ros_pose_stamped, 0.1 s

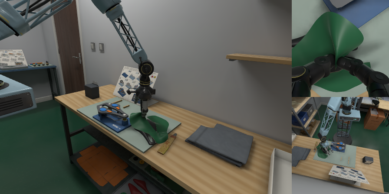R 652 -278 98, 2 4 -100, 72 69 4, 0, tips 0 -19 178, 30 124 157, 0 3 171, -30 125 157. Base. Camera -36 -726 514, 79 50 -36, 55 -84 4
pose: {position: {x: 0.6519, y: -0.2782, z: 0.0983}, orientation: {x: 0.391, y: 0.920, z: 0.022, w: 0.003}}
gripper: {position: 0.0000}
thumb: {thumb_x: 0.0000, thumb_y: -0.0188, thumb_z: 0.1780}
index: {index_x: 0.0303, index_y: 0.1243, index_z: 0.1575}
middle: {middle_x: 0.0000, middle_y: 0.0033, middle_z: 0.1714}
ring: {ring_x: -0.0303, ring_y: 0.1246, ring_z: 0.1571}
base: {forward: 0.0000, left: 0.0000, turn_left: 0.000}

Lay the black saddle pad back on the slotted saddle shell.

pose: {position: {x: 0.6584, y: -0.2712, z: 0.0882}, orientation: {x: 0.347, y: 0.938, z: 0.022, w: 0.002}}
thumb: {thumb_x: 0.0000, thumb_y: -0.0128, thumb_z: 0.1762}
index: {index_x: 0.0303, index_y: 0.1253, index_z: 0.1565}
middle: {middle_x: 0.0000, middle_y: -0.0087, middle_z: 0.1644}
ring: {ring_x: -0.0303, ring_y: 0.1237, ring_z: 0.1576}
